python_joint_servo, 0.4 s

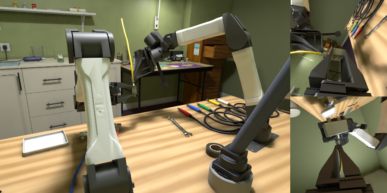R joints 19 23 84 30 22 -29, 442 -13 192, -5 96 -28, -97 3 26, 8. L joints 15 31 118 -56 14 99, 404 23 153, -3 -100 -1, -21 2 -98, 27. Camera -194 421 363, 76 -58 -31, -60 -80 2
right.servo_j([0.327, 0.394, 1.473, 0.522, 0.392, -0.506])
right.gripper.move(0.008)
left.servo_j([0.270, 0.548, 2.060, -0.983, 0.237, 1.726])
left.gripper.move(0.027)

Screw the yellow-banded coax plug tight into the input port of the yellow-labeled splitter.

right.servo_j([0.327, 0.383, 1.484, 0.513, 0.392, -0.499])
right.gripper.move(0.000)
left.gripper.move(0.017)
